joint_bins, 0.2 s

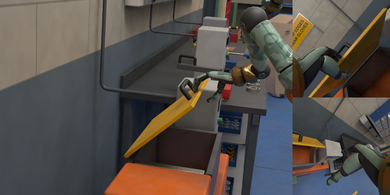R joints 142 -6 71 48 115 85 -129, 444 26 1286, 0 0 -100, 100 0 0, 81, tips 13 -10 103, 18 89 104, 3 90 105. L joints 140 17 32 128 -119 -84 141, 439 222 1103, 36 35 -87, -68 -54 -50, 40, tips 13 -15 104, 17 -68 105, 1 -67 103. Torso joints 771. Camera -689 1159 1459, 82 -52 -25, -52 -85 7

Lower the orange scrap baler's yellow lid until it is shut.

128 127 128 127 128 128 128 255 128 128 128 128 128 128 128 128 128 99 97 137 127 143 106 157 107 128 128 128 129 130 128 130 129 128 128
